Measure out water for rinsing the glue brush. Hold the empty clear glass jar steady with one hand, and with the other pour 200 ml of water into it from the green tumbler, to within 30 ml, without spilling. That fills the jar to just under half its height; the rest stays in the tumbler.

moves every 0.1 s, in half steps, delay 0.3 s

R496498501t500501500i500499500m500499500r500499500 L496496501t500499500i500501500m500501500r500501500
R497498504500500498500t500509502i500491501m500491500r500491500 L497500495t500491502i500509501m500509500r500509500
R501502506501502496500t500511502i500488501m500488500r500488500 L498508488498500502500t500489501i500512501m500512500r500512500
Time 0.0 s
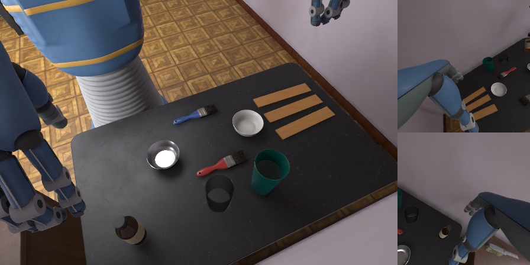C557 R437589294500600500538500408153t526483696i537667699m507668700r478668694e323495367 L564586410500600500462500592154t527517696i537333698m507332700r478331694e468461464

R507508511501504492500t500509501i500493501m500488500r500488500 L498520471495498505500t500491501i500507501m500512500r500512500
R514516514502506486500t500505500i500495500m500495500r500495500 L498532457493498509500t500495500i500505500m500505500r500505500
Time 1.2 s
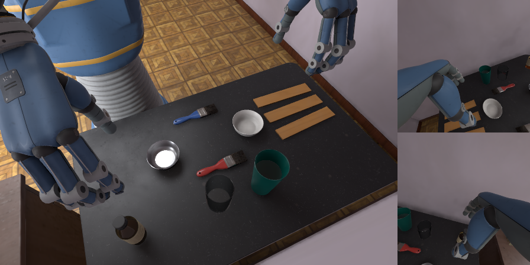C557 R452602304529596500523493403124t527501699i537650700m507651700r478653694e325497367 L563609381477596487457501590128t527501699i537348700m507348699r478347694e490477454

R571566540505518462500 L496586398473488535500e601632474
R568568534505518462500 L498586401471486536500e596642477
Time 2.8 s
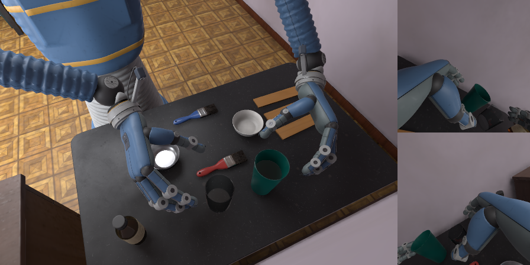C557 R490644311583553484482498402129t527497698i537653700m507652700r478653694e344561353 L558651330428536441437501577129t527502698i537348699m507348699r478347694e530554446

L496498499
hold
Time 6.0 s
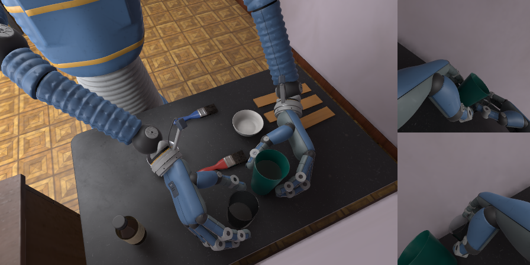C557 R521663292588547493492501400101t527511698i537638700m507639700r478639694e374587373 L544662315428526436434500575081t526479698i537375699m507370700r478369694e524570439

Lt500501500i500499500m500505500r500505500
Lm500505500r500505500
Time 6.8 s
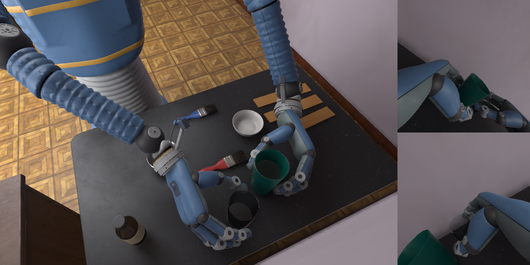C557 R522663291588547492491500400094t527514698i537634700m507635700r478635694e376589375 L544662315428526436434500575073t526477698i537378699m507379700r478381694e524570439

Rt500504500i500495500m500495500r500495500 Lm500509498
Rt500504500i500495500m500495500r500495500
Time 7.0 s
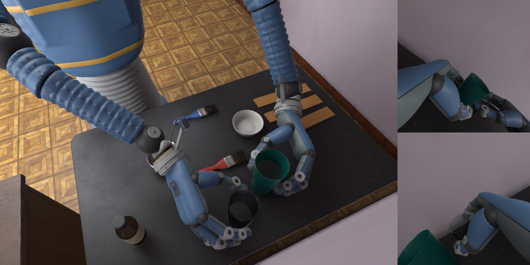C557 R522663291588547492491500400089t527517698i537632700m507632700r478633694e376589375 L544662315428526436434500575069t526474698i537379699m507379700r478382694e524570439

Rt500504500i500495500m500495500r500495500 Lr500503499
Rt499504500i500495500m500495500r500495500
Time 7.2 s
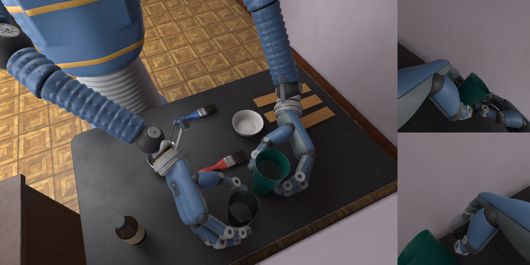C557 R522663291588547492491500400085t527518698i537630700m507630700r478630694e376589375 L544662315428526436434500575069t526474698i537379699m507379699r478383694e524570439

Rt499499500i500495500m500495500r500495500
Ri500495500m500499500r500495500
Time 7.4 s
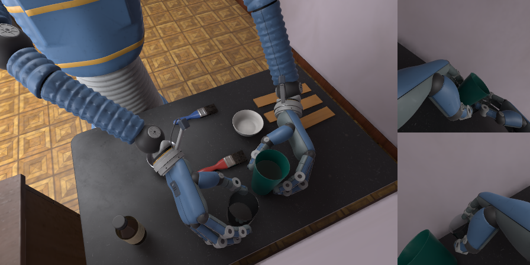C557 R522663292588547492491500400079t527521698i537626700m507626700r478627694e376589375 L544662315428526436434500575069t526474698i537379699m507380699r478383694e524570439

Rt500504500i500498500m500499500r500495500
Rt501514499i500496499m500498499
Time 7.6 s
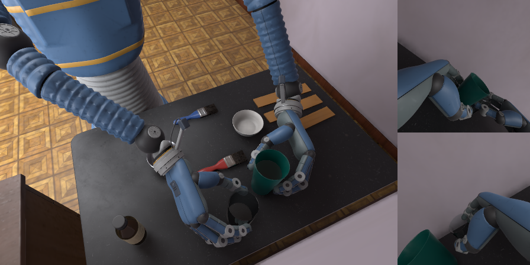C557 R522663292588547492491500400075t527522698i537623700m507623700r478624694e376589375 L544662315428526436434500575069t526474698i537379699m507380699r478384693e524570439

Rt501523497i500492498m500495498
Rt501523497i500489498m500494498
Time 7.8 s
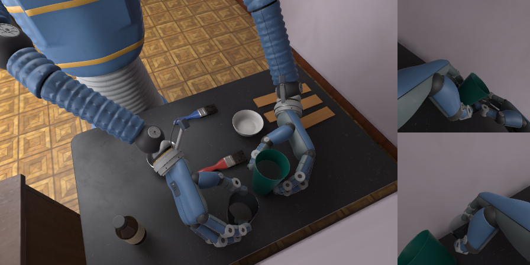C557 R522663291588547492491500400075t526520698i537621700m507622700r478621694e376589375 L544662315428526436434500575069t526474698i537379699m507380699r478384693e524570439

Rt501522497i500487498m500491498r500498500
R491496505i500486498r500497499
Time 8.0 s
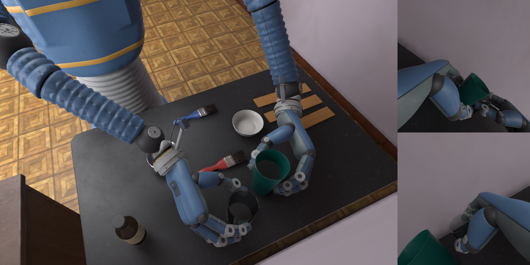C557 R522663292588547492491500400073t526523698i537621700m507623700r478618694e376588375 L544662315428526436434500575069t526474698i537379699m507380699r478384693e524570439

Rm500491499
Rr500497499
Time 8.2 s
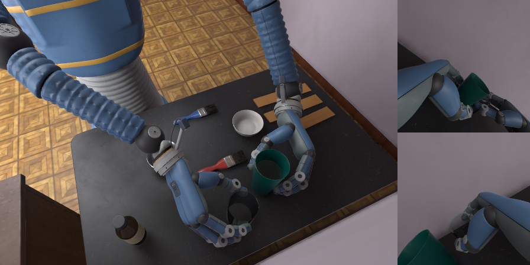C557 R522663291588547492491500400071t526525698i537622699m507623699r478618694e376589375 L544662315428526436434500575069t526474698i537379699m507380699r478384693e524570439

hold
hold
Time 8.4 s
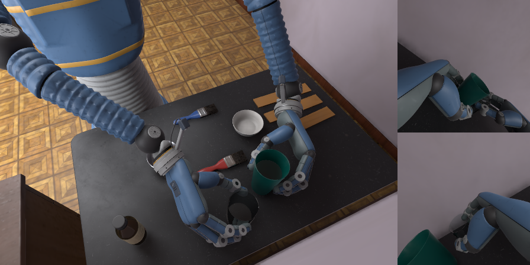C557 R522663292588547492491500400071t527525698i537621699m507622699r478617693e376589375 L544662315428526436434500575069t526474698i537379699m507380699r478384693e524570439

hold
hold
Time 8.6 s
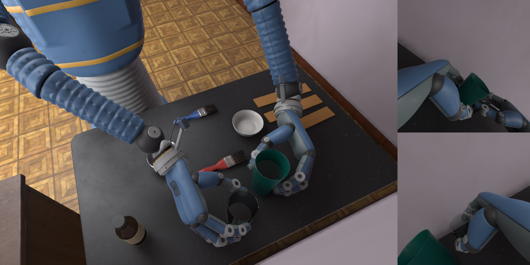C557 R522663292588547492491500400071t527525698i537621699m507622700r478617693e375588375 L544662315428526436434500575069t526474698i537379699m507380699r478384693e524570439

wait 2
L496484501e489514494
L496470499e489502490
R491496505 L495450491
L496436483501502496500
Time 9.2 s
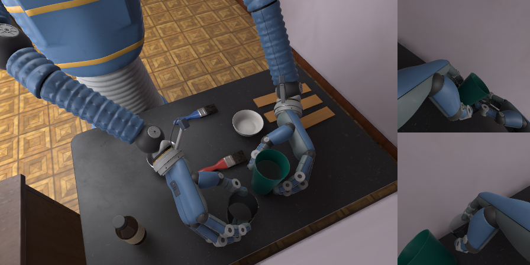C557 R522663292588547492491500400071t527525698i537621699m507622700r478616693e375588375 L544662315428526436434500575069t526474698i537379699m507380699r478384693e524570439

L495438479506504485500
L495446479512504473500
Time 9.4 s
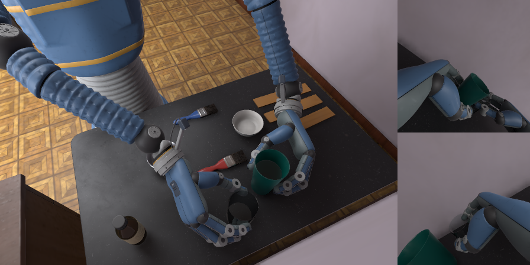C557 R522663292588547492491500400071t527524698i537621699m507622700r478616693e376588375 L544662315428526436434500575069t526474698i537379699m507380699r478384693e524569439

L495458481515504464500
L493464481518504458500
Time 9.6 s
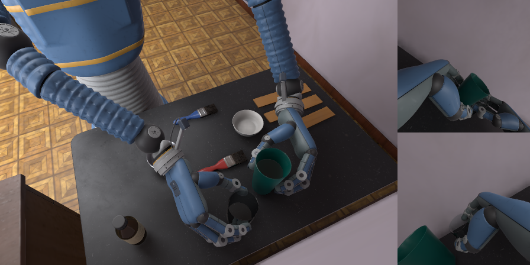C557 R522663292588547492491500400071t527524698i537621699m507622700r478616693e375588375 L543657314428526436433500575069t526474698i537379699m507380699r478384693e523565438

L493468481520504456500
L493470481521504454500e457442464
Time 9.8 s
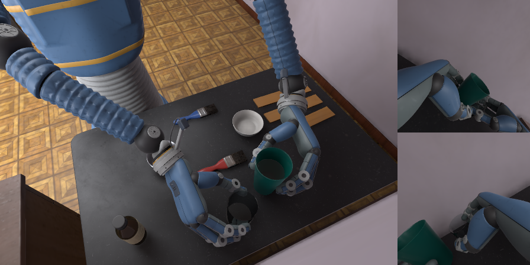C557 R521663292588547492491500400071t527525698i537621699m507622700r478616693e375588375 L543654312428529437434501575069t526474698i537379699m507380699r478384693e523559437

L495472479521504454500e451448463
L493474479521502454500e445454458
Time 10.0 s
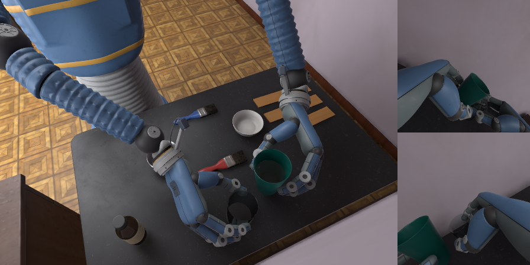C557 R521663292588547492491500400071t527525698i537621699m507622700r478616693e375588375 L543652311431539439435504576069t526474698i537379699m507380699r478384693e521552436

L493474477520502456500e443460460
L495476477520502458500e443470460
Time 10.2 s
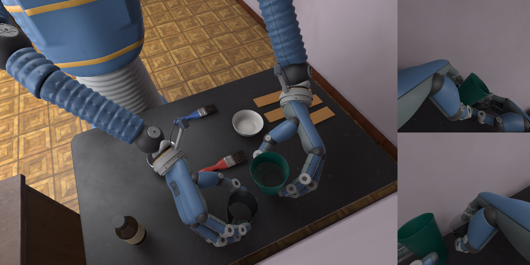C557 R521663292588547492491500400071t527524698i537621699m507622700r478616693e375588375 L543651309436550442436508577069t526474698i537379699m507380699r478384693e518545434

L495478477518502462500e443482460
L495482479515502468500e450494465
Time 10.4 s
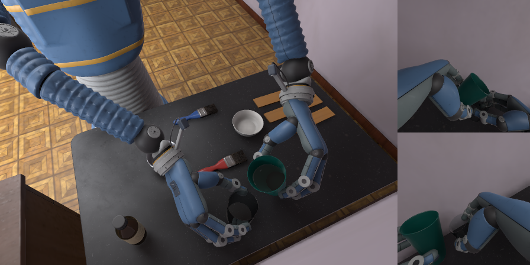C557 R522663292588547492491500400071t527524698i537621699m507622700r478616693e375588375 L543650307444564447439512578069t526474698i537379699m507380699r478384693e514539431

R493496505 L494486483512502475500t502477497i500513499r500502500
L496488487508500483500
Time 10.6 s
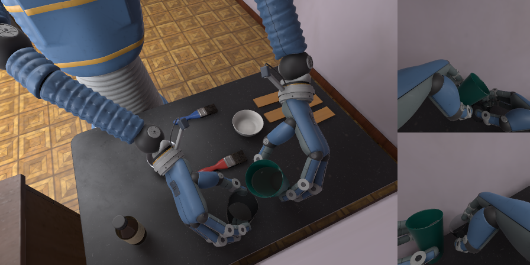C557 R521663292588547492491500400071t527524698i537621699m507622700r478616693e375588375 L543649306450570449440514579069t526474698i537379699m507380699r478384693e510534429

L497490493504500488500
hold
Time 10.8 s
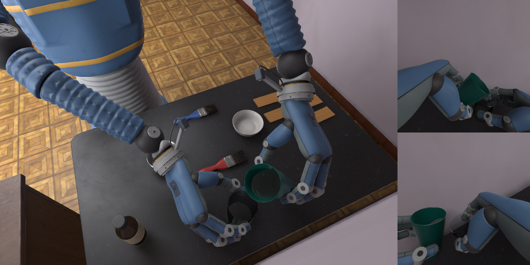C557 R521663292588547492491500400071t527524698i537621699m507622700r478616693e375588375 L544649304459579454442516580069t526474698i537379699m507380699r478384693e505531426

hold
hold
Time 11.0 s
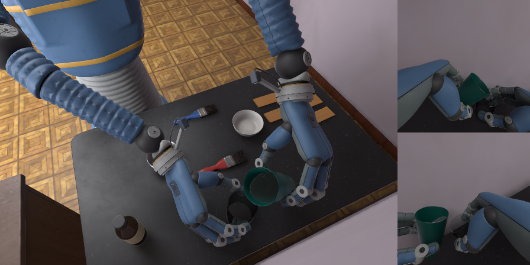C557 R521663292588547492491500400071t527524698i537621699m507622700r478616693e375588375 L544648303462582456443517581069t526474698i536379699m507380699r478384693e502530425

hold
hold
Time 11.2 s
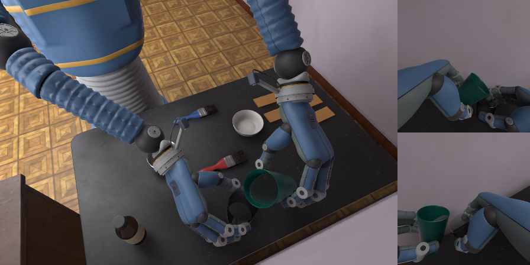C557 R522663292588547492491500400071t527524698i537621699m507622700r478616693e376588375 L544648302465583457444518581069t526474698i536379700m507380700r478384693e501529424

hold
L495494505
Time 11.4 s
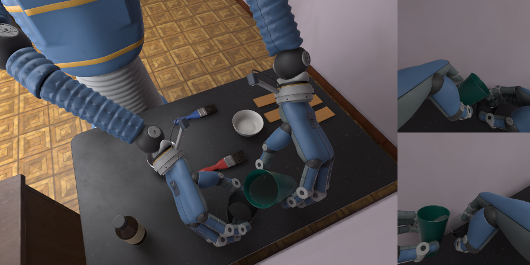C557 R522663292588547492491500400071t527524698i537621699m507622700r478616693e376588375 L544648302465583457444518581069t526474698i536379700m507380700r478384693e501529424

hold
hold
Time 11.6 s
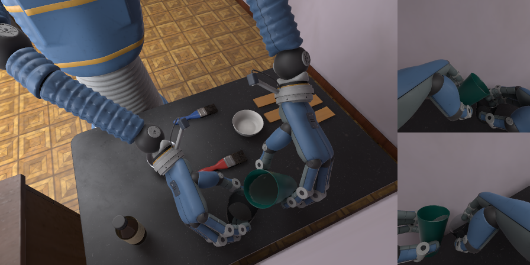C557 R521663292588547492491500400071t527524698i537621699m507622700r478616693e375588375 L544648302465583457444518581069t526474698i536379700m507380700r478384693e501529424

hold
hold
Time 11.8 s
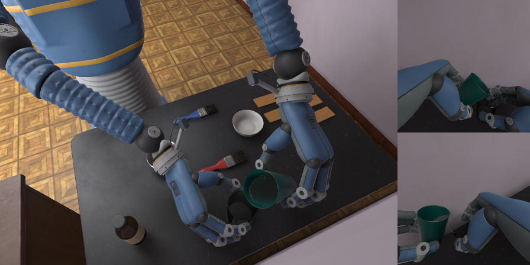C557 R521663292588547492491500400071t527524698i537621699m507622700r478616693e375588375 L544648302465583457444518581069t526474698i536379700m507380700r478384693e501529424

hold
hold
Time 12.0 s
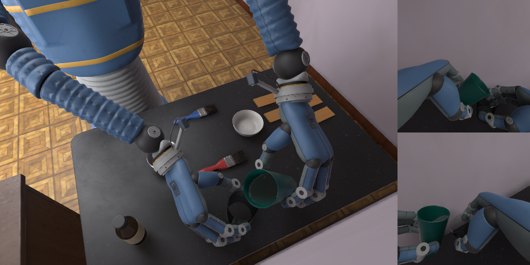C557 R521663292588547492491500400071t527524698i537621699m507622700r478616693e375588375 L544648302465583457444518581069t526474698i536379700m507380700r478384693e501529424

hold
hold
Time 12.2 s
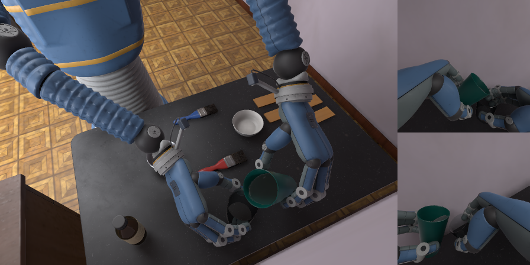C557 R522663292588547492491500400071t527524698i537621699m507622700r478616693e375588375 L544648302465583457444518581069t526474698i536379700m507380700r478384693e501529424

hold
L495490503505500493500
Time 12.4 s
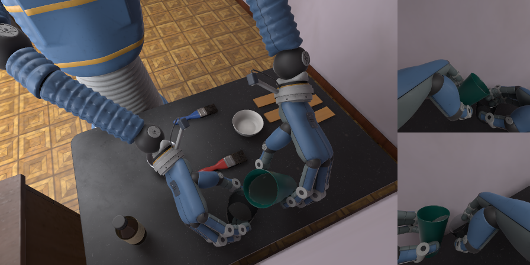C557 R522663292588547492491500400071t527524698i537621699m507622700r478616693e375588375 L544648302465583457444518581069t526474698i536379700m507380700r478384693e501529424

Rt500523496r500499500 L496486501508500483500
L492480499514500472500
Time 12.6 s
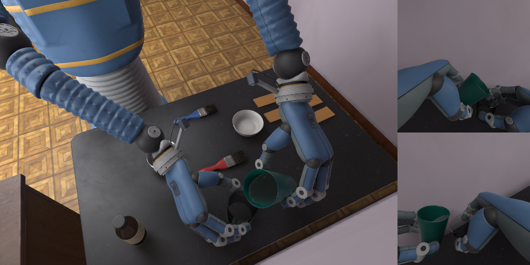C557 R522663292588547492491500400071t527524698i537621699m507622700r478616693e375588375 L544648302465583457444518581069t526474698i536379700m507380700r478384693e501529424

L488478498515500466500
L490480501515500468500
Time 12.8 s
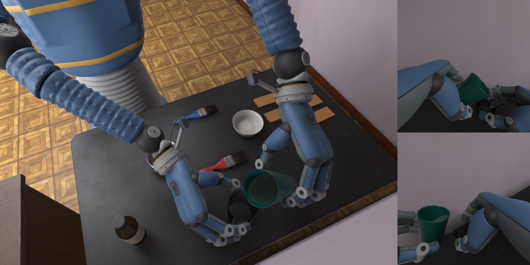C557 R522663292588547492491500400071t527524698i537621699m507622700r478616693e375588375 L544648302465583457444518581069t526474698i536379700m507380700r478384693e501529424

L490482503512500473500
L491486505509500481500
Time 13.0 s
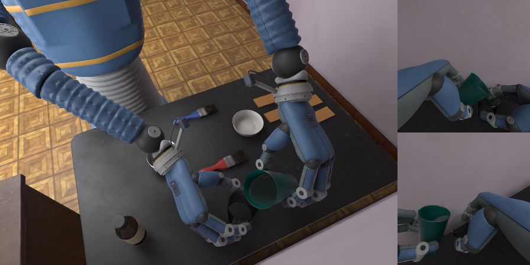C557 R522663292588547492491500400071t527525698i537621699m507622700r478617693e375588375 L544648302471587460445519581069t526474698i536379700m507380700r478384693e498526423

L492488503506500485500
L492488503506500489500
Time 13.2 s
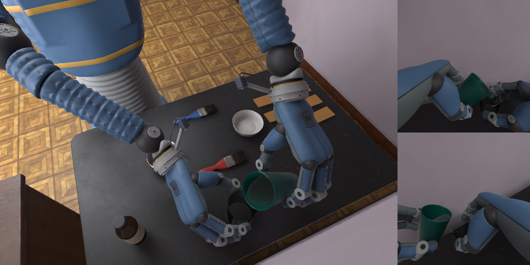C557 R521663292588547492491500400071t527525698i537621699m507622700r478617693e375588375 L544646301479591463447521582069t526474698i536379700m507380700r478385693e493523421

L492490503505500491500
L491492505505500491500
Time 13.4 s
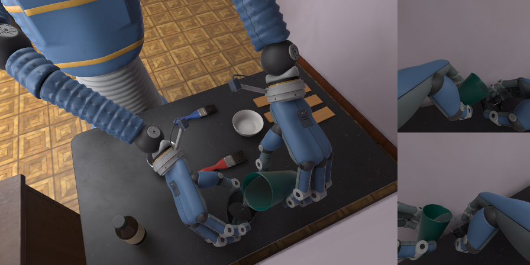C557 R521663292588547492491500400071t527525698i537621699m507622700r478617693e376588375 L544646302485593466448522583069t526474698i536379700m507380700r478385693e489522420

L492492503
L490492503503502492500
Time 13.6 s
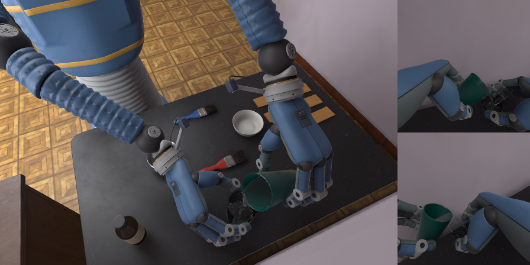C557 R522663292588547492491500400071t527525698i537621699m507622700r478617693e376588375 L544645302488594467449522583069t527474698i536379700m507380700r478385693e486521419

L492492503503500492500
L491492505503500492500
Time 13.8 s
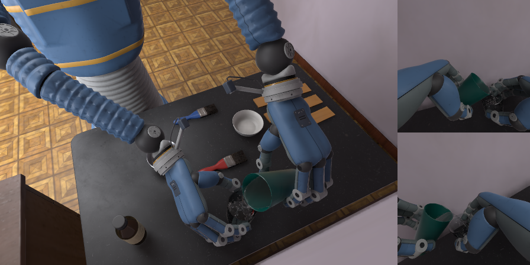C557 R522663292588547492491500400071t527525698i537621699m507622700r478617693e376588375 L545645302491595469449522583069t527474698i536379700m507380700r478385693e484520418

L491492505503500492500
hold
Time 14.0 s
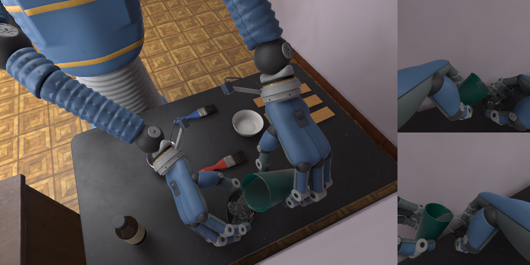C557 R522663292588547492491500400071t527525698i537621699m507622700r478617693e376588375 L544645302492595469450523583069t527474698i537379700m507380700r478385693e483520417

L493494503503500494500
L493494503503500494500
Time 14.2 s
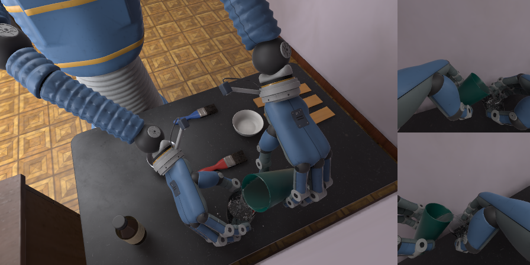C557 R522663292588547492491500400071t527525698i537621699m507622700r478617693e376588375 L544645302494595470450523584069t527474698i537379700m507380700r478385693e481520417

L492492503503500494500
L490492503503502494500
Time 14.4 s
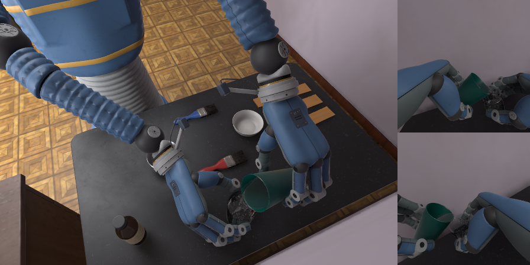C557 R521663292588547492491500400071t527525698i537621699m507622700r478617693e376588375 L544644302496596471451523584069t527474698i537379700m507380700r478385693e479520416

L490492503503502494500
Rt499522497 L492494503503500494500
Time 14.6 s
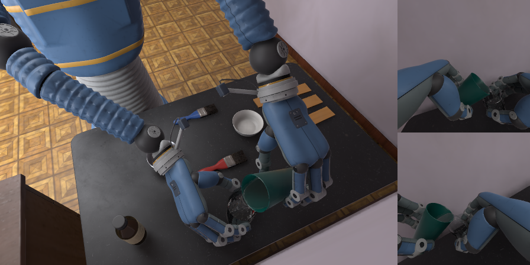C557 R521663292588547492491500400071t527525698i537621699m507622700r478617693e376588375 L544644302497596471451523584069t527474698i537379700m507380700r478385693e478520416

L492494503503500494500
L492494503503500494500
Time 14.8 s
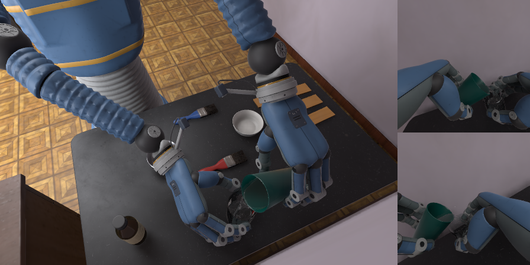C557 R522663292588547492491500400071t527525698i537621699m507622700r478617693e376588375 L544644302498596472451523584069t527474698i537379700m507380700r478385693e477520415

L492494503503500494500
L493494505503500494500
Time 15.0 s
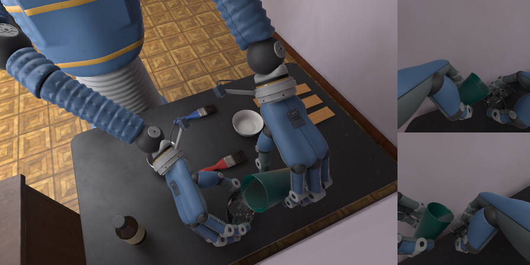C557 R521663292588547492491500400071t527525698i537621699m507622700r478617693e376588375 L544644301499596473452524584069t527474698i537379700m507380700r478385693e476520415

L493494505503500494500
L491494505503500494500
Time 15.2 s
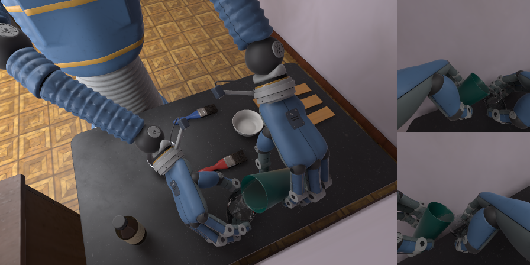C557 R522663292588547492491500400071t526524698i537621699m507622700r478617693e376588375 L544644301501596474452524584069t527474698i537379700m507380700r478385693e475520415

L490494503
L490494503501500494500
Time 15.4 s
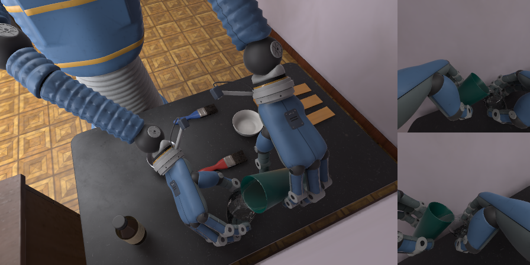C557 R522663292588547492491500400071t526524698i537621699m507622700r478617693e376588375 L544644301503597474452524585069t527474698i537379700m507380700r478385693e473520414

L492494503501500494500
L492494503503500494500
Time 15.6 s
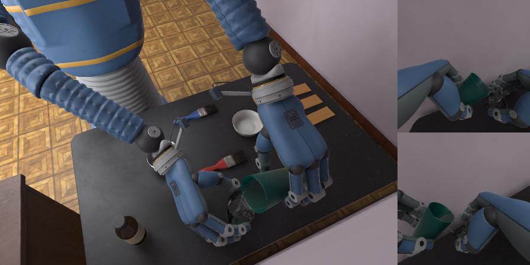C557 R522663292588547492491500400071t526524698i537621699m507622700r478617693e376588375 L544643301504597475453524585069t527474698i537379700m507380700r478385693e472520414

L493496503
L497500506497500506500
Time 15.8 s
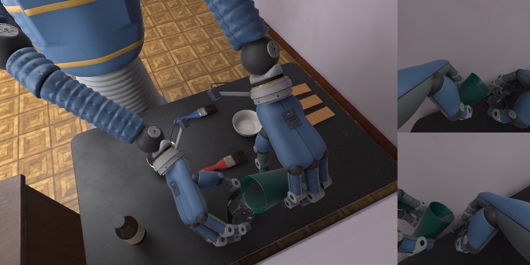C557 R522663292588547492491500400071t526524698i537621699m507622700r478617693e376588375 L544643301505597475453524585069t527474698i537379700m507380700r478385693e471520414

L501506508492500517500
L507512511486500530500
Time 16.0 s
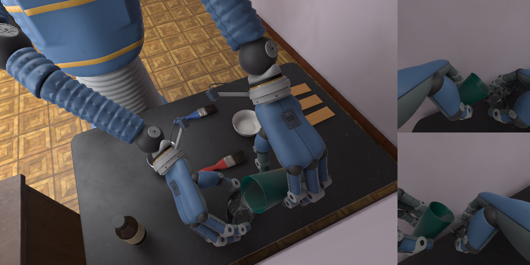C557 R521663292588547492491500400071t526524698i537621699m507622700r478617693e376588375 L544643301507597476453525585069t527474698i537379700m507380700r478385693e469520413

L508514511482502538500
L508514511480502542500
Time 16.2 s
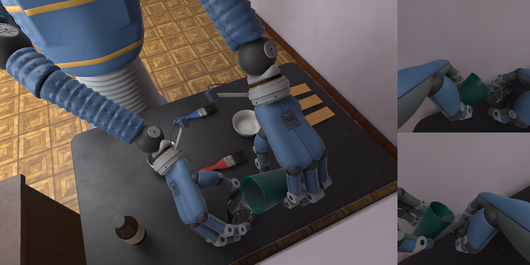C557 R521663292588547492491500400071t526524698i537621699m507622700r478617693e376588375 L543643301507597476453524585069t527474698i537379700m507380700r478385693e469520413

L507512509480500544500
L505510509480500542500
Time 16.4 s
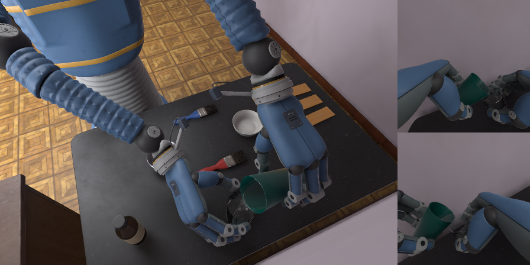C557 R521663292588547492491500400071t526524698i537621699m507622700r478617693e376588375 L544644301501596473452524584069t527474698i537379700m507380700r478385693e474520414

L503506507483500536500
L501500506488500525500
